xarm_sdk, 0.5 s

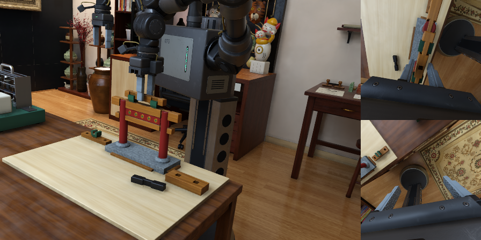R 358 -219 1096, 1 0 -100, -1 -100 0, 110. L 416 238 983, 0 0 -100, -95 -32 0, 35. Camera 922 1043 1209, -60 -74 -30, -79 61 9
right.set_servo_cartesian([357.8, -219.2, 1096.0, -179.8, -0.3, -0.4])
right.set_gripper_position(850)
left.set_servo_cartesian([416.2, 237.9, 983.5, 179.9, -0.1, -71.2])
left.set_gripper_position(267)

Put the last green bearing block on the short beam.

right.set_servo_cartesian([357.9, -219.1, 1096.0, -179.8, -0.3, -0.4])
left.set_servo_cartesian([418.3, 232.1, 1009.1, 179.9, 0.0, -71.1])
left.set_gripper_position(266)
